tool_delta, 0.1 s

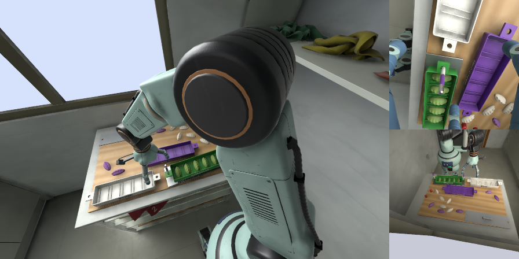R -194 558 273, -5 100 2, -3 -2 100, 137, tips 0 -76 147, 66 38 147, -66 39 147. Base. Camera 1552, 0 76 65, 100 0 0

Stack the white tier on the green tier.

R537493521500499493501t500500500i500500500m500500500 B500500500
